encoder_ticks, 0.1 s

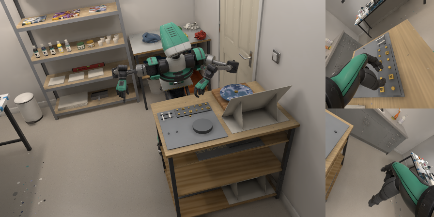R joints 118 106 -71 121 83 -90 32, 400 -475 177, -1 0 -100, 94 -35 0, 70, tips 15 -12 123, 16 102 125, 6 44 74, -10 40 66, -22 39 60. L joints 94 48 -60 108 100 -78 -14, 486 79 118, -1 1 -100, -28 96 1, 29, tips 15 -25 124, 24 -69 125, 6 -69 125, -10 -40 66, -21 -39 60. Torso joints 157. Base. Camera 2096 -416 1246, -80 10 -59, 21 97 -12
3391,3258,1245,3420,2991,1026,2409,70,15,-12,123,16,102,125,6,44,74,-10,40,66,-22,39,60,3119,2599,1364,3282,3191,1158,1884,29,15,-25,124,24,-69,125,6,-69,125,-10,-40,66,-21,-39,60,157,0,0,2048

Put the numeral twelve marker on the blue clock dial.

3390,3259,1242,3420,2990,1029,2409,70,16,-12,123,15,105,124,6,44,74,-10,40,66,-21,39,60,3139,2485,1335,3223,3184,1156,1859,29,15,-25,125,24,-69,125,6,-69,125,-10,-40,66,-21,-39,60,158,0,0,2048
